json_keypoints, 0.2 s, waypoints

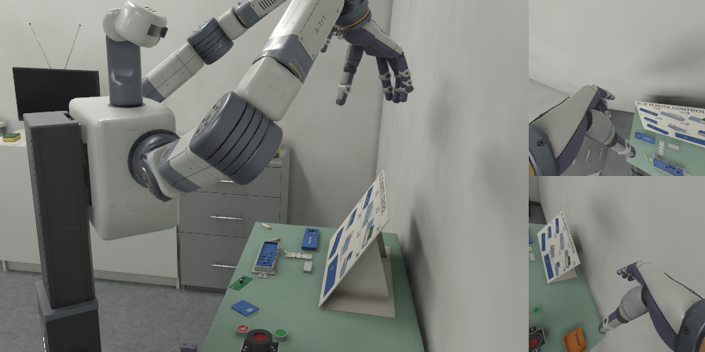R 370 -422 587, 0 0 -100, 100 0 0, 96, tips 15 -12 123, 21 106 124, 4 106 125, -13 107 122, -28 104 102. L 625 -13 638, 0 0 -100, -100 0 0, 72, tips 15 12 123, 15 -106 124, 6 -43 75, -10 -40 66, -21 -39 59. Base. Camera -255 -1129 733, 48 82 -31, 87 -50 3
{"right": {"points": [369.6, -421.6, 706.8, 311.6, -421.5, 586.8, 427.6, -421.5, 586.9], "thumb": [14.9, -12.0, 123.1], "index": [21.1, 105.6, 124.2], "middle": [3.9, 106.3, 125.3], "ring": [-12.6, 106.7, 121.6], "little": [-28.1, 104.4, 102.2]}, "left": {"points": [625.5, -13.5, 758.3, 579.4, -13.3, 638.4, 671.2, -13.3, 638.3], "thumb": [15.1, 12.3, 123.0], "index": [15.5, -105.5, 123.8], "middle": [5.8, -43.5, 74.8], "ring": [-10.0, -40.0, 66.4], "little": [-21.0, -38.5, 59.3]}, "base": [0.0, 0.0, 0.000]}

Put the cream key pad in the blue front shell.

{"right": {"points": [368.8, -422.4, 706.8, 310.8, -422.4, 586.9, 426.8, -422.4, 586.8]}, "left": {"points": [624.5, -14.2, 758.8, 578.6, -14.1, 638.8, 670.4, -14.1, 638.8], "thumb": [15.1, 12.0, 123.1], "index": [15.7, -105.7, 124.2], "middle": [5.8, -43.4, 74.7], "ring": [-10.0, -40.1, 66.1], "little": [-21.5, -38.4, 59.8]}, "base": [18.3, 23.1, -0.054]}
